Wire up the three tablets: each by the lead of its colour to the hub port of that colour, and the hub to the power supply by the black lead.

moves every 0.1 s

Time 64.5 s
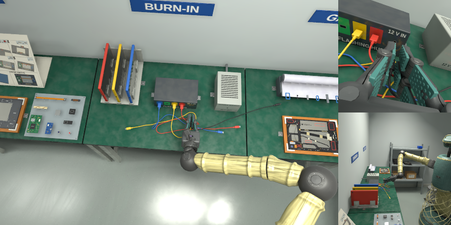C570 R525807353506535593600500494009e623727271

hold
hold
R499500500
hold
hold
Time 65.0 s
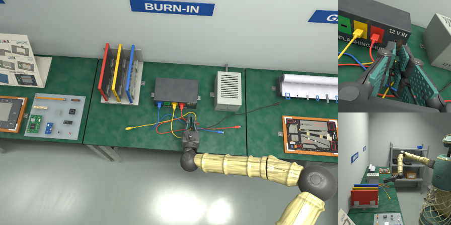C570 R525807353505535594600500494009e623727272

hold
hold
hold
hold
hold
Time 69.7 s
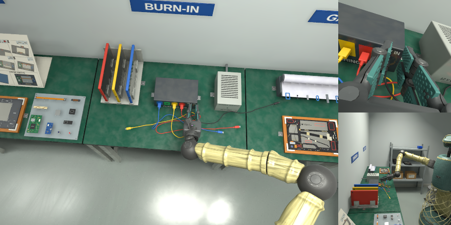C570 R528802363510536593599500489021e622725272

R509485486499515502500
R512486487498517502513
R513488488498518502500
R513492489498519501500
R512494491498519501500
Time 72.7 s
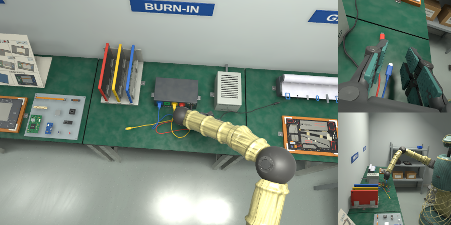C570 R561811344583555493491500400034e582704282

R502504499500501500500
R504508499500502500484
R504511499500502500500
R502512499500502500500
R501511499
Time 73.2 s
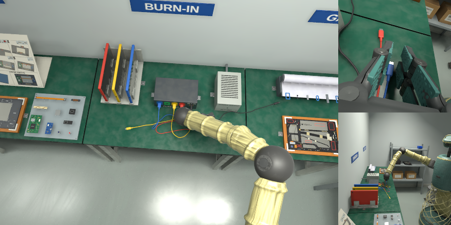C570 R562816343583555490488500401018e582707284

R500509500
R500506500
R499505499
hold
R500503500500500500500
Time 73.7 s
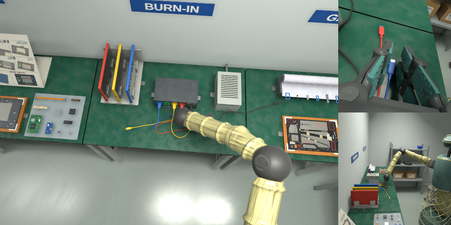C570 R562818343583554490488501401018e581709284

R500503500500500500482
hold
hold
hold
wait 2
R497493498
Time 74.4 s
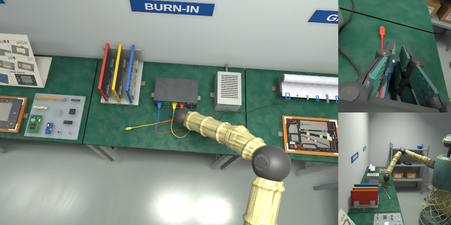C570 R563818344584554491488501401011e580709285

R494484498
R487477498497497500500e485480496
R480476497494495498500e473477497
R473477497491491496500e465479498
R470481497489489495500e457479497
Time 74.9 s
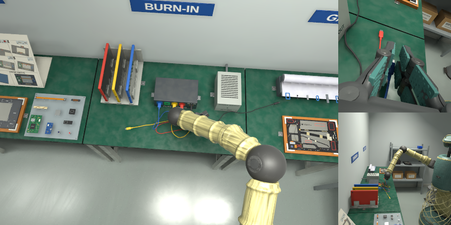C570 R556809342585552492494495400011e571700283

R467484497488488495500e457483497
R464485497488487495500
R465488497489487495500e464492498
R466490498489487495500e456488494
R467491499489486495500e458490494
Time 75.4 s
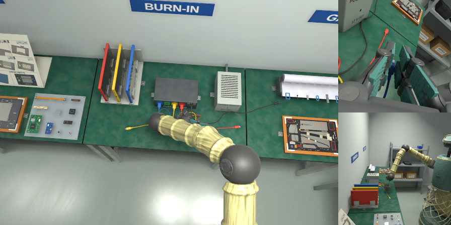C570 R536801341591542504518471406011e549693280

R467492498489486494500
R469493498489486494500
R471494500489486494500
R473495500490486494500
R473495500490486494500
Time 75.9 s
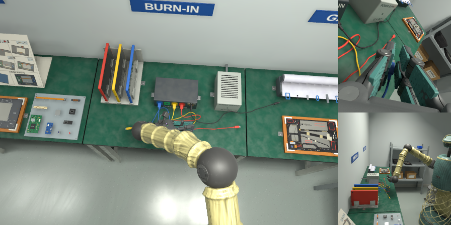C570 R520797340592534521536450421011e534691278

R474495500490486494500
R475496501491486493500
R475497501492486493500
R474497502491486493500
R474497502491486492500
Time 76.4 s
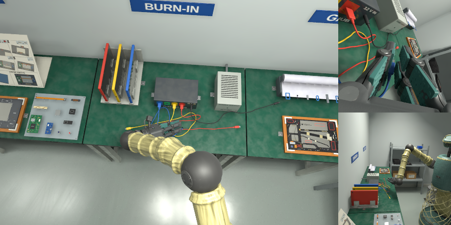C570 R506795340588527539546432443011e523690275

R474498502492486491500
R474499503492486491500
R473499504492486490500
R472499505493487490500
R469500505493487489500
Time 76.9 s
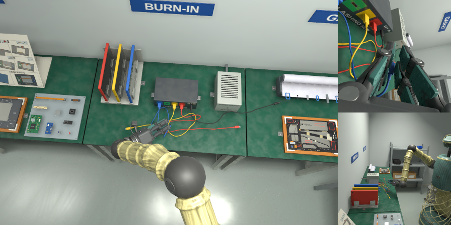C570 R491795342580519557544417466011e511690271

R466500506493487488500
R464502507494488488500
R461503509494489487500
R457505511494489486500
R453507512494490486500
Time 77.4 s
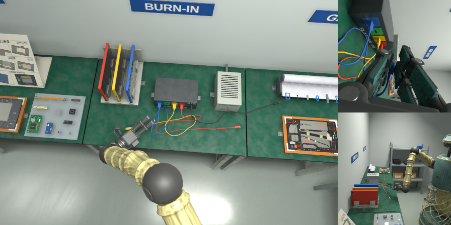C570 R471796346569508572528405484011e495697267

R451508514494491486500
R450509517494492486500e474531498
R452510519494493487500e477534500
R460509520495494489500
R469507519496495491500
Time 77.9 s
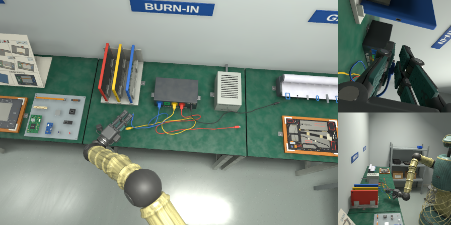C570 R445801355561500579505400497011e480713265

R480504517498497495500
R490502515
R498501509
R500499503
hold
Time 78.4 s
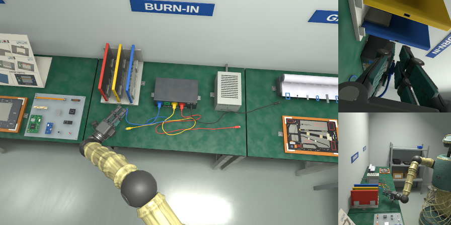C570 R439803360559499581500400499011e477720265

hold
R501500507499500500500
R502499514
R503499519
R502500520
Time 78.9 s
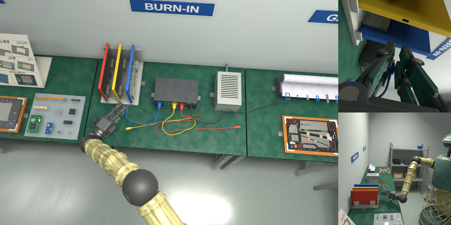C570 R440802366559500581500400500011e478722266

R501500517
R501500513
R501500510
R500500507
R500499506
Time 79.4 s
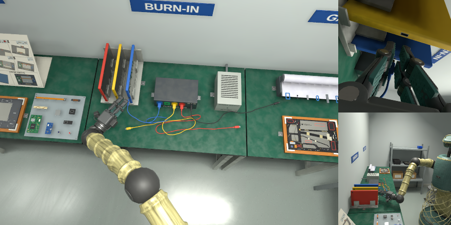C570 R440802372559500581500400500011e479726268

R500499505
R501499505
R501500505500499500500
R501500505500498500500
R501500506
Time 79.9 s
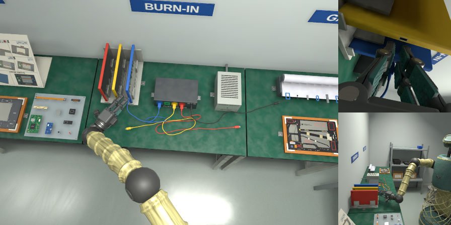C570 R440802375559500581500400500011e479727268

R501500505500498500500
R501500504
hold
hold
R501500505
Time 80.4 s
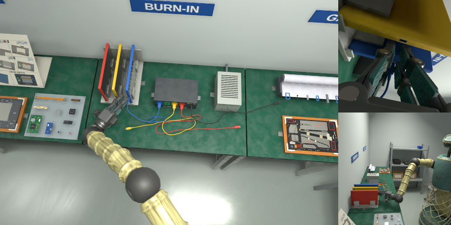C570 R440802375558500581500400500011e479727269

R501500506500498500500
R501500507
R501500508500497500500
hold
hold
R501500506500498500500
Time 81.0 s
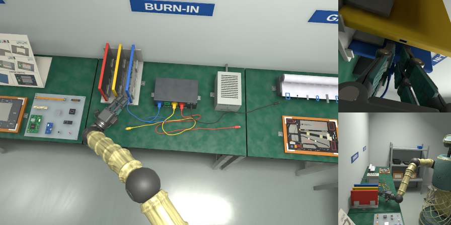C570 R440802375558500581500400500011e479728269

R501500504500499500500
R500500502500500500500
R500500500
R500500499500500500500
hold
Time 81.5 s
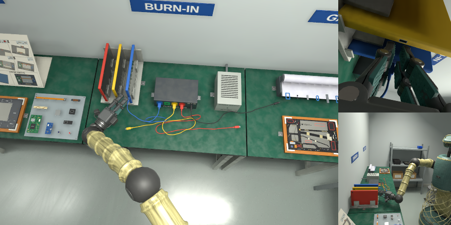C570 R440802375559500581500400500011e479727269

R500500499500501500500
hold
hold
R500500499500500500511
R500500500
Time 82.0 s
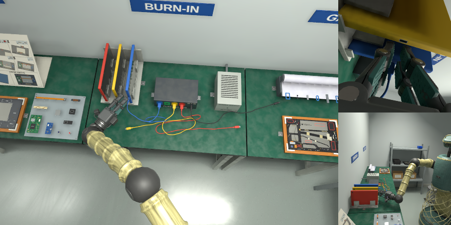C570 R440802375559500581500400500021e479728269

hold
R499499499
R495499492
R490498483
R486496476499499502500
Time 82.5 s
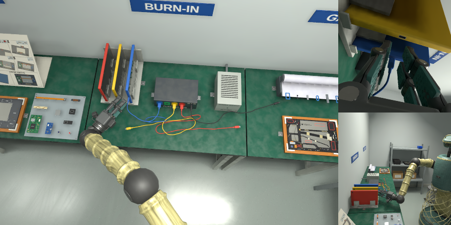C570 R438802372559500581500400500022e478726267

R487493474498497504500
R492491475496493507500
R498491479494489511512
R502490483493487513500
R504490486493487512500
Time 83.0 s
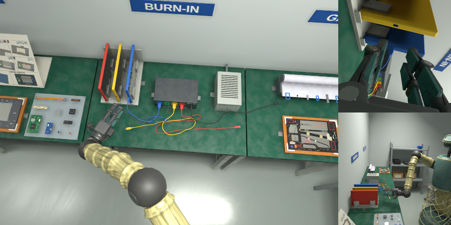C570 R435798359542517589516402511034e485706265

R505492489493487512500e531459499
R506492492493486512500e535462500
R506493493493486511500e539468503
R507494494493486511500
R506496495493486511500
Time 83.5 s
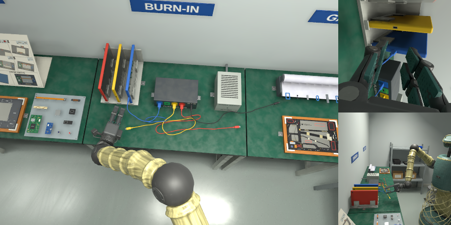C570 R438794355513534593530409529034e503688266

R505496495492485511500
R504497496492485510500
R505498496492485509500
R504499497492485509500
R504499497491485509500
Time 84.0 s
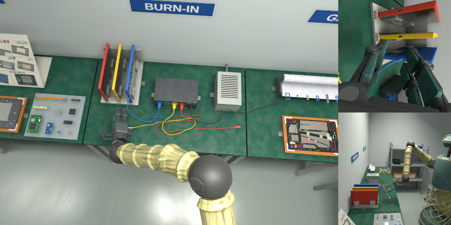C570 R440793352484545588534419548034e528681271

R505500497491485508500
R505500498491484508500
R505501498490484508500
R505501498490485507500
R505502498489485506500
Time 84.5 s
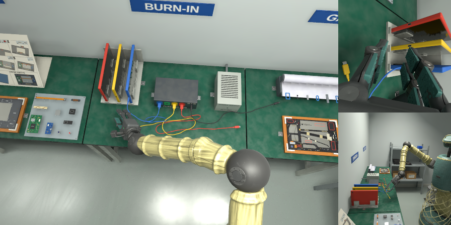C570 R442793350452556568527436572034e554683275

R505502498489485506500
R506503498488485507500
R506504498488486506500
R507504499488486506500
R506504498487486505500
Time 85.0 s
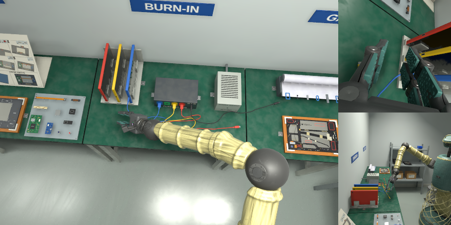C570 R445794349432562539511456589034e569688277

R507506498486487505500
R507506498486488505500
R507509498486488506500
R507511498486488506500
R506516497485488505500
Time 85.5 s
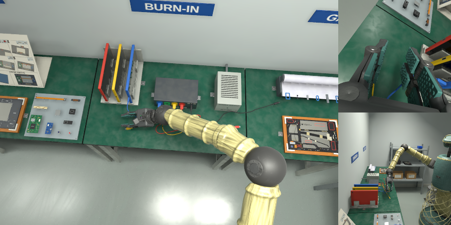C570 R449799348421561505492482598034e570693280

R503518497486489505500
R500520497487491505500
R499520498489493504500
R497518498494495502500
R496515498498498501500
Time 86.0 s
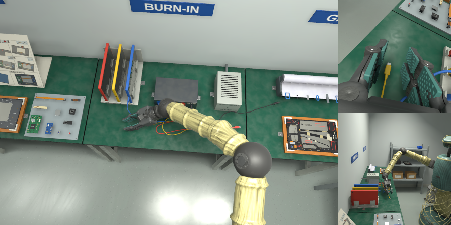C570 R449809347418555483479499598034e565707286

R497508499
hold
R500500500
hold
R499500499
R497503498
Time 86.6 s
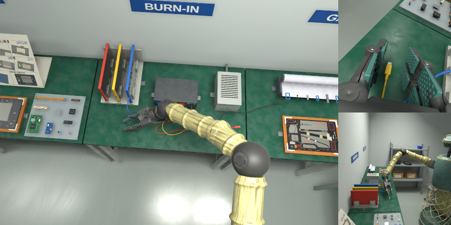C570 R448811347418554483480499598034e565709287

R496508498500500500487
R496511498
R497512499
R498511499
R499509500
